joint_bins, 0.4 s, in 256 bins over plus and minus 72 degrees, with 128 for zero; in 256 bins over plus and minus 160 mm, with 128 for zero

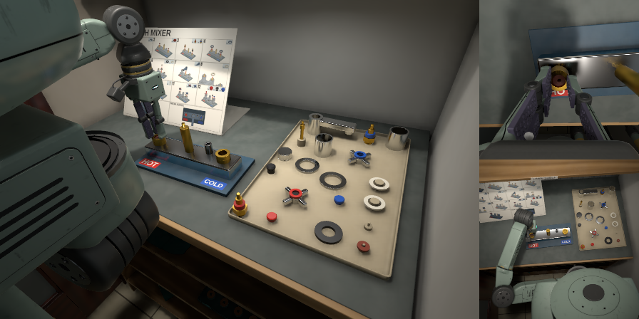R joints -103 103 68 121 67 101 157, 515 240 82, 0 0 -100, 0 -100 0, 22. Torso joints 582. Base. Camera 154 -286 403, 65 48 -59, 55 -83 -9

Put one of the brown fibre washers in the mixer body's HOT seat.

128 128 127 128 127 128 128 70 128 128 128 128
